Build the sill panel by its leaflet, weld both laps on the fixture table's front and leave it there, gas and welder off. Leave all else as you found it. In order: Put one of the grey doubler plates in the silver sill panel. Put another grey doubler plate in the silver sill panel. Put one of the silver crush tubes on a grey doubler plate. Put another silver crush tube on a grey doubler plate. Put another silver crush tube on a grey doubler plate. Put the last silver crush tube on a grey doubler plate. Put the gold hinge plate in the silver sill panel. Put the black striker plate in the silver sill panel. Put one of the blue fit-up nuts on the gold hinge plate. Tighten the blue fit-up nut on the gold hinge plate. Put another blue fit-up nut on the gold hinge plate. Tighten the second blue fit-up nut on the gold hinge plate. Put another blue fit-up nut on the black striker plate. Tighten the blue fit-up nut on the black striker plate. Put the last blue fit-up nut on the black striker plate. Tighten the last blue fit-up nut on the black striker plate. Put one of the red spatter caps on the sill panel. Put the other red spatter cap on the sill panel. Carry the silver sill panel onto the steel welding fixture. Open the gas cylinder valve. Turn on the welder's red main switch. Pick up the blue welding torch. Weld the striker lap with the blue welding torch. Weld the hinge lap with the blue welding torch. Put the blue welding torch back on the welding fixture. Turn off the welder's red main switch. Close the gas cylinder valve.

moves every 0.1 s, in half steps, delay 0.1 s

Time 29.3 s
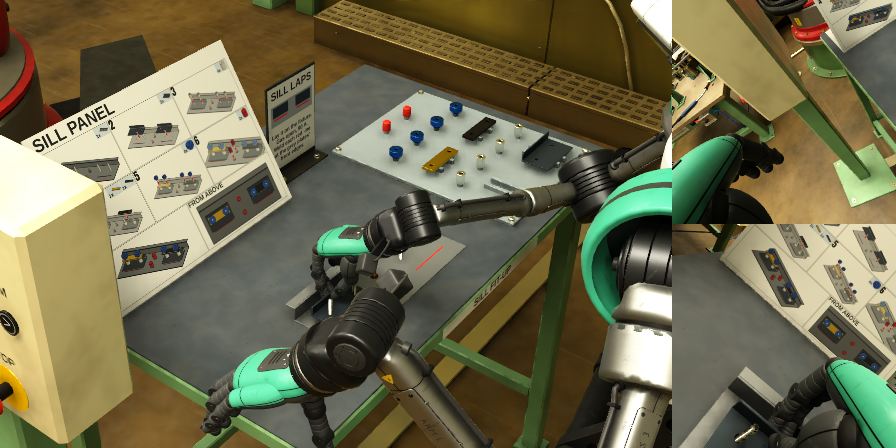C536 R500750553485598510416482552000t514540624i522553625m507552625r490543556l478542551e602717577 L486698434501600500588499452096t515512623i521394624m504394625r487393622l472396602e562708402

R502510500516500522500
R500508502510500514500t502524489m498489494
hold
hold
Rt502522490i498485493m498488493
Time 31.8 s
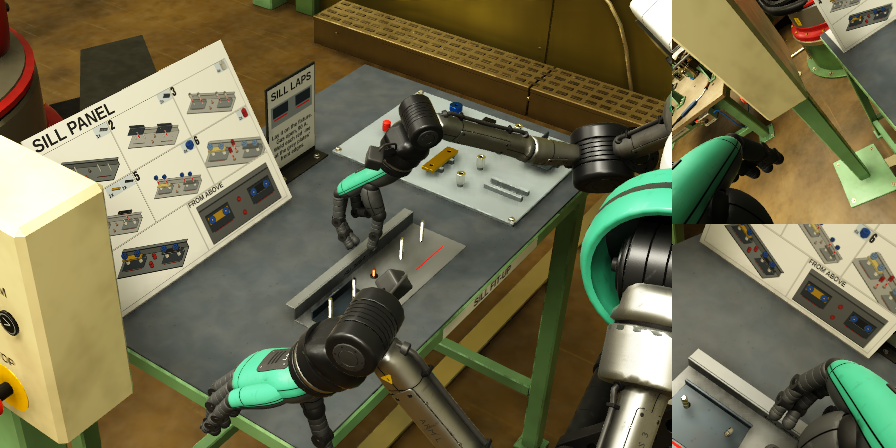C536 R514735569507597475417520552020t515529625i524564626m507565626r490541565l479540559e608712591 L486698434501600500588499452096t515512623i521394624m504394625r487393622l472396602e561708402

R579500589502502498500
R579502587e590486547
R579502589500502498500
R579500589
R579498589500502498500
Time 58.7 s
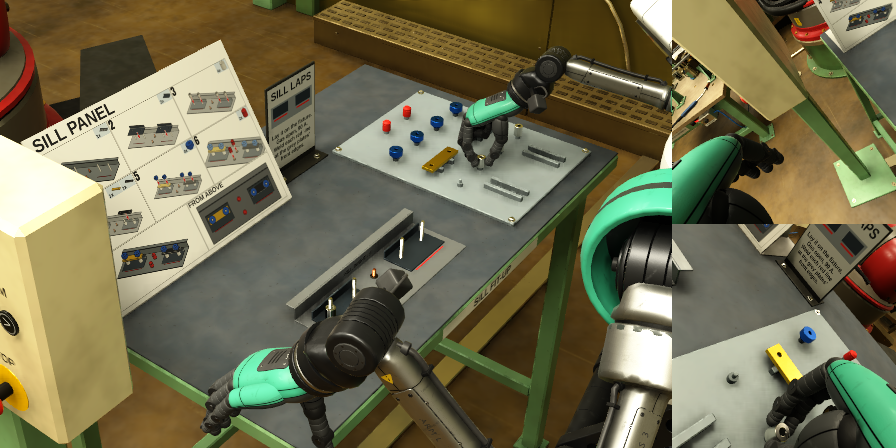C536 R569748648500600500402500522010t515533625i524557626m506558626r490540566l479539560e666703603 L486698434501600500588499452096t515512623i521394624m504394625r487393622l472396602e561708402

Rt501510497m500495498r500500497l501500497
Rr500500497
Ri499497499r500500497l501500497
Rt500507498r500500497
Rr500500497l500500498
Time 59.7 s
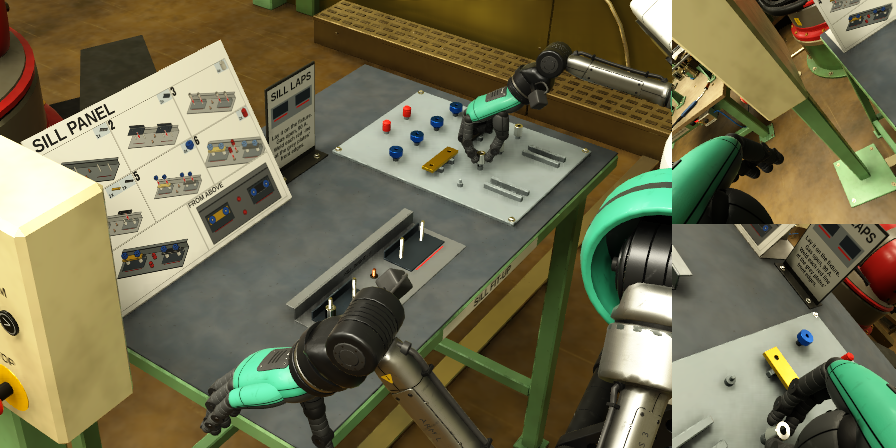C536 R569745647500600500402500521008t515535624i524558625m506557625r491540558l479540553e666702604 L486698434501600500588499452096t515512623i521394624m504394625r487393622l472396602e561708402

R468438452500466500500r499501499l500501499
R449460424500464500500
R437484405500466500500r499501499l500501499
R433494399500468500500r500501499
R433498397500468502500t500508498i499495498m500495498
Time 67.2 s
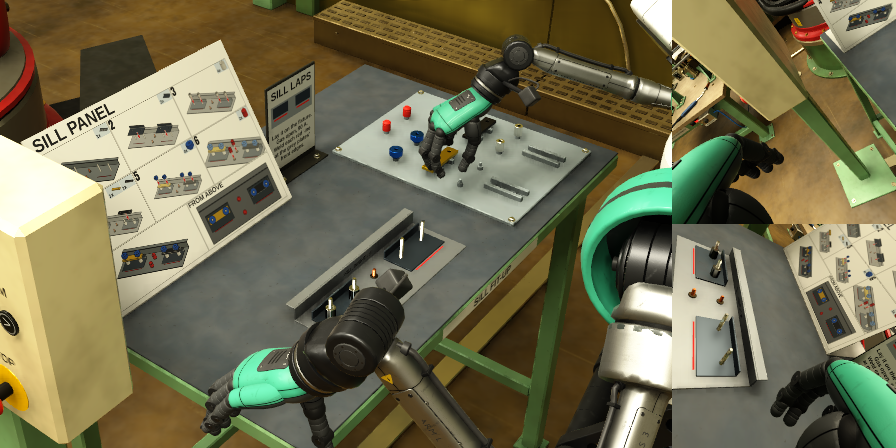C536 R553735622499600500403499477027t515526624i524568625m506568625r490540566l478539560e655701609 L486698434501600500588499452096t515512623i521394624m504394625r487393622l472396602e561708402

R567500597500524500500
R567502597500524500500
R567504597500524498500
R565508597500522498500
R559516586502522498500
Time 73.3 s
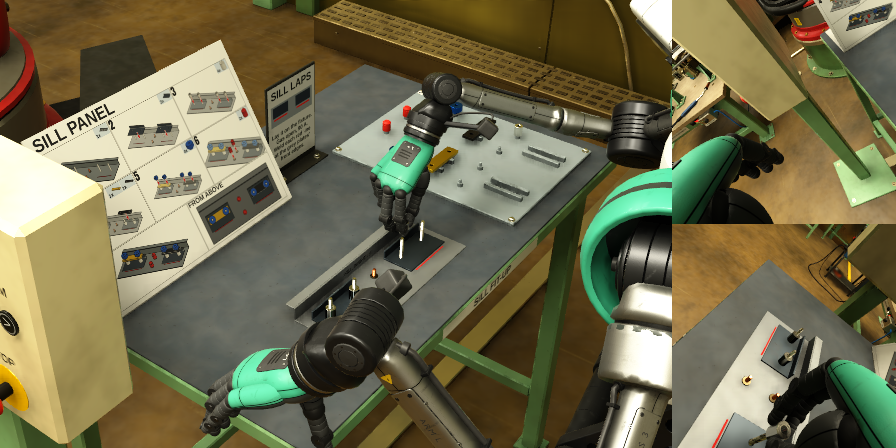C536 R529739583500600500436500423007t515536624i523558625m506557625r490543556l478542551e623709602 L486698434501600500588499452096t515512623i521394624m504394625r487393622l472396602e561708402

R502502500
hold
hold
R500502500
R500506502
R500510502
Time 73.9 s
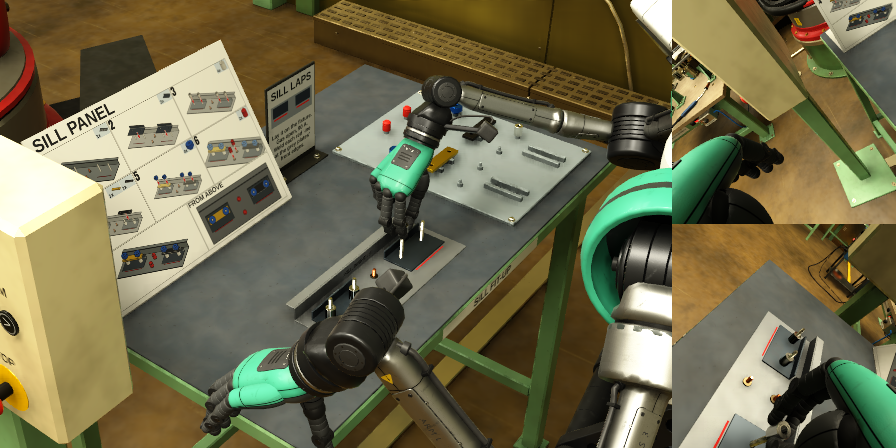C536 R529740582500600500436500423007t515536624i523558625m506557625r490543556l478542551e623709602 L486698434501600500588499452096t515512623i521394624m504394625r487393622l472396602e561708402

R500510502
R500510500
R500508500
hold
hold
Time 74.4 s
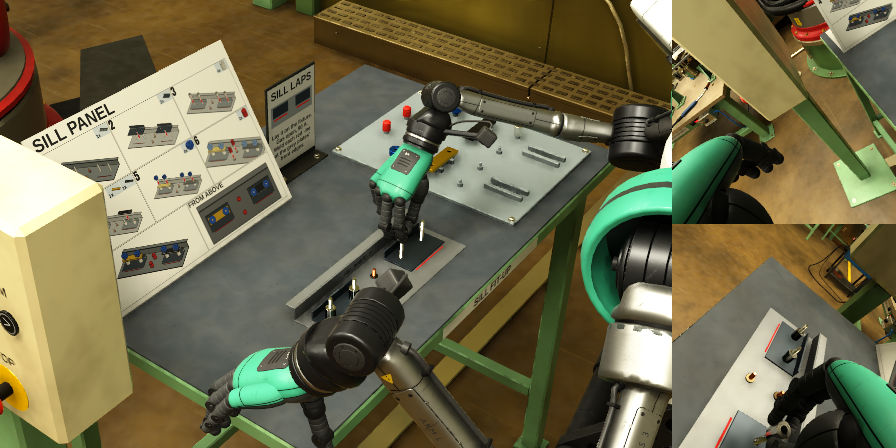C536 R529742583500600500436500423007t515536624i523558625m506557625r490543556l478542551e623710601 L486698434501600500588499452096t515512623i521394624m504394625r487393622l472396602e561708402

hold
R500512500
R500524500
R500534500
R500532500
R502528500
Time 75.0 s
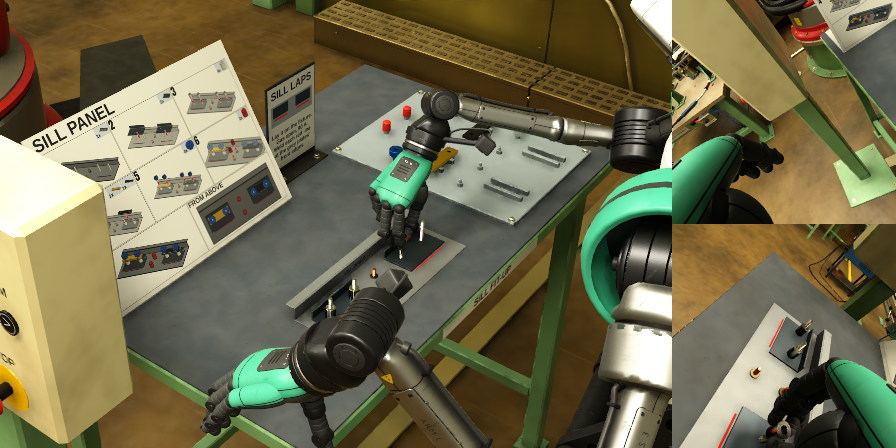C536 R529747583500600500436500423007t515536624i523558625m506557625r490543556l478542551e624711600 L486698434501600500588499452096t515512623i521394624m504394625r487393622l472396602e561708402

R502522500
R500512500
hold
hold
hold
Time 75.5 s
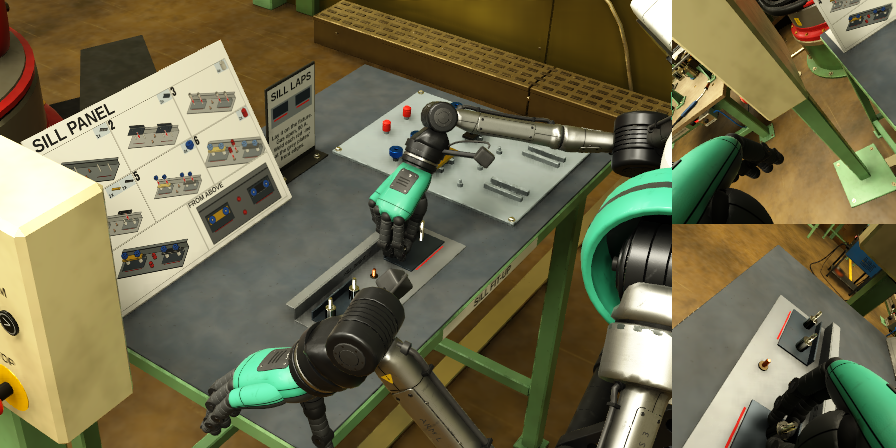C536 R529751583500600500436500423007t515536624i523558625m506557625r490543556l478542551e624712599 L486698434501600500588499452096t515512623i521394624m504394625r487393622l472396602e561708402

Rt500505499i500497499m500498499
Rt500499500i500499500m500499500
Ri500501500m500501500
Rt500499500i500502500m500502500
Rt500499500i500503500m500503500
Rt500498500i500503500m500503500
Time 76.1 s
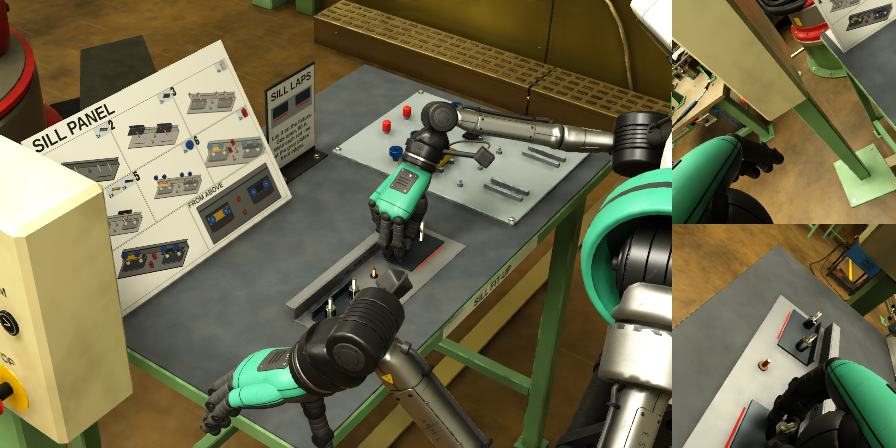C536 R529751583500600500436500423010t515534624i524560625m506559625r490543556l478542551e624712600 L486698434501600500588499452096t515512623i521394624m504394625r487393622l472396602e561708402

Rt500495500i500505500m500506500r500500503l501498502
Rr500499504l501497503
Rt500496500r500498507l500498505
hold
R500490500r499501503l500500503
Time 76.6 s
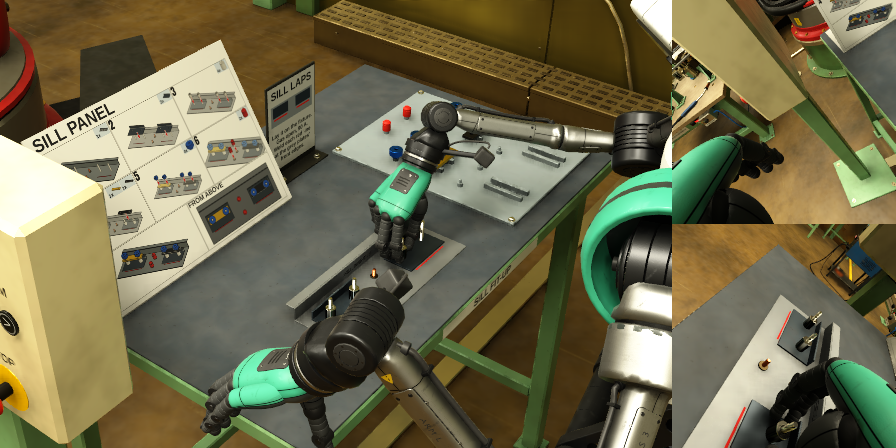C536 R529751583500600500436500423022t515528624i524565625m506565625r490541562l478539555e624712600 L486698434501600500588499452096t515512623i521394624m504394625r487393622l472396602e561708402

R500474500r500500502
R502452504500506500500r500500502l501500502
R506430508500514500500
R520428528500522500500t500498500i500502500m500502500r500499501l500500502
R538444556500528500500r500499501
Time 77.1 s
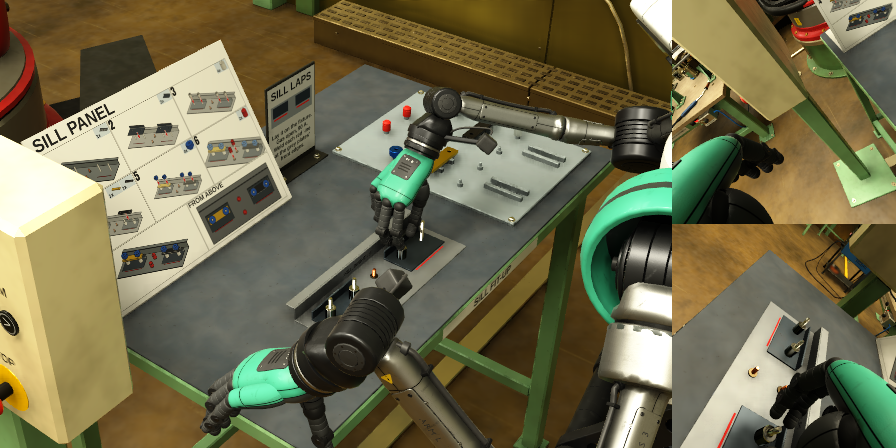C536 R529743584500600500433500426023t515528624i524566625m506565625r490541565l479539558e625710601 L486698434501600500588499452096t515512623i521394624m504394625r487393622l472396602e561708402

R555470582500530500500m500502500
R561486594500528500500
R565498597500526498500
R565500597500526498500
R565502597500526498500
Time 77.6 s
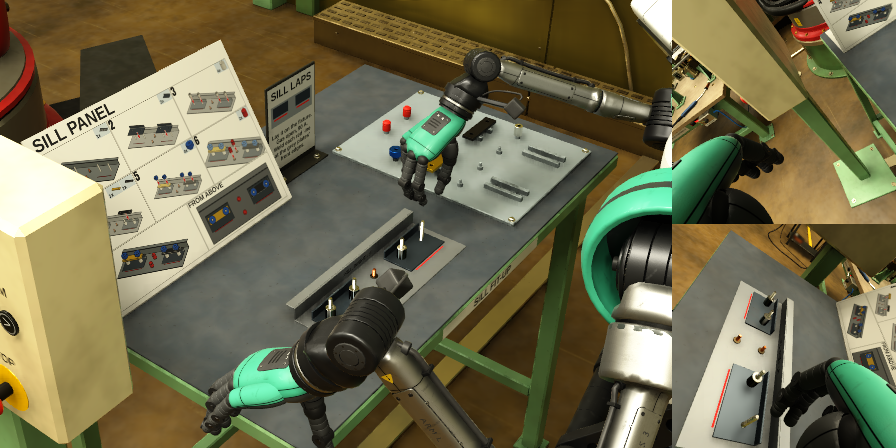C536 R544735605500600500416500446027t514526624i524568625m506568625r490540566l478539560e645704608 L486698434501600500588499452096t515512623i521394624m504394625r487393622l472396602e562708402

R563500597500526500500
R565500597500526500500
R565500597500526500500
R565500595500526498500
R565500595500526498500
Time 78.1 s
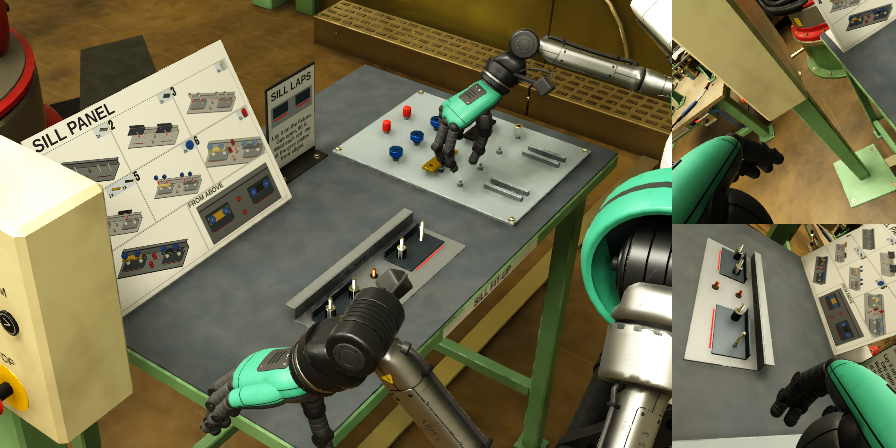C536 R558735627499600500406499465027t514526624i524568625m506568625r490540566l478539560e658698610 L486698434501600500588499452096t515512623i521394624m504394625r487393622l472396602e561708402

R563500597500526498500
R565500597500526500500
R565502595502526500500
R565502595502526498500
R563504595502526498500
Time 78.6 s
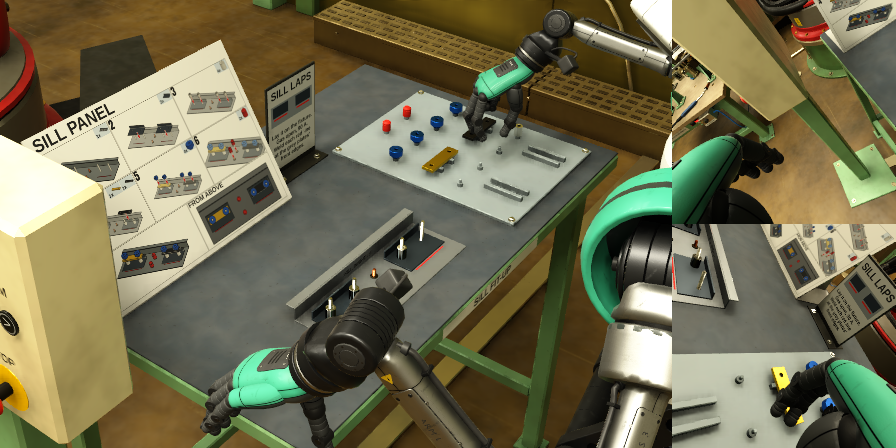C536 R575735651499600499401499487027t514526624i524568625m506568625r490540566l478539560e666694609 L486698434501600500588499452096t515512623i521394624m504394625r487393622l472396602e561708402

R563506595500526498500
R555516584500524500500
R543524566500520500500
R526524540502512498500
R512512518502506498500
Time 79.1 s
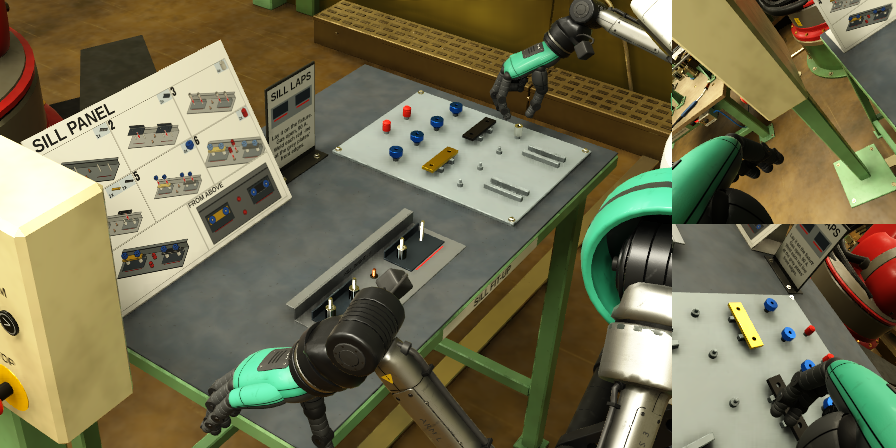C536 R589738673499600499400499508027t514526624i524568625m506568625r490540566l478539560e666693610 L486698434501600500588499452096t515512623i521394624m504394625r487393622l472396602e561708402

hold
hold
hold
R500514500
R500526502
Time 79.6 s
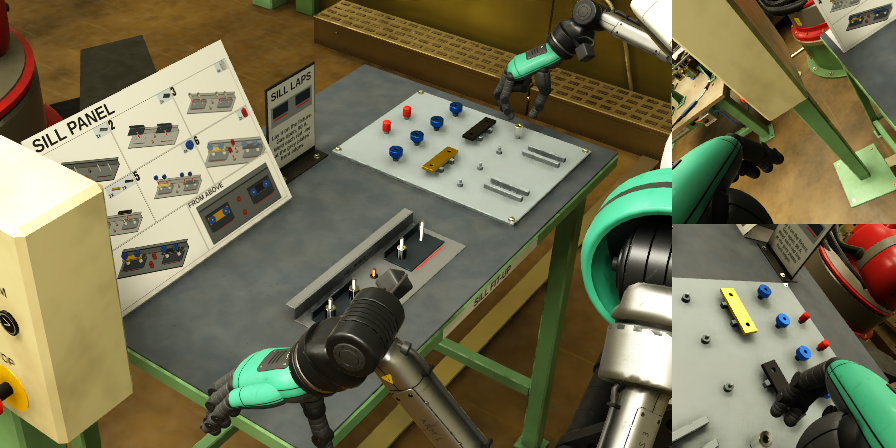C536 R590739675500600500401500510027t514526624i524568625m506568625r490540566l478539560e666693610 L486698434501600500588499452096t515512623i521394624m504394625r487393622l472396602e561708402

R500532502
R498528502t501502500i500497500m500497500
R498528500t501503500i500499500m500499500
R500524500t501507499i499497499m500497499r500500498l501501498
R500514500t500499500i500499500m501500500r499500500l501500500
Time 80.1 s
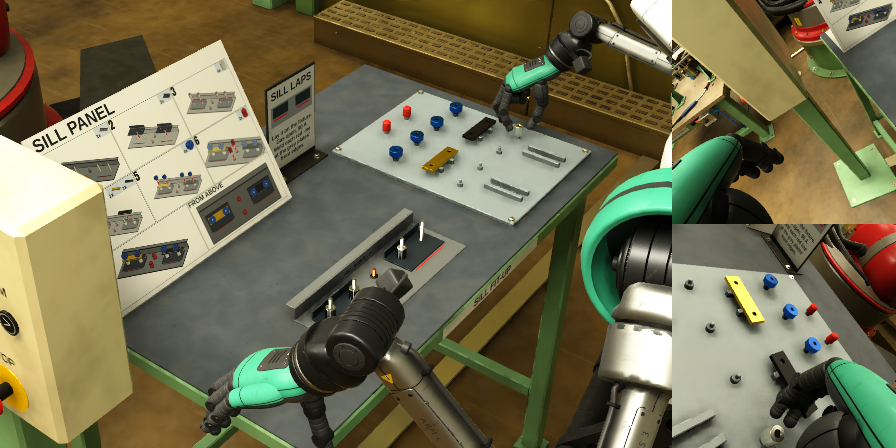C536 R590747675500600500401500510024t515528624i524566625m506566625r490540566l478539560e664695609 L486698434501600500588499452096t515512623i521394624m504394625r487393622l472396602e561708402

Rt500503500i500498500m500498500r500500499
Rt500499501i500500501r500500501l500500501
Rt500502500i500499500
Rt500507498i500496499m500497499r500500498l500500498
Rt500504500i500495500m500496500r500500501l500499500
Rr500500501l500500501
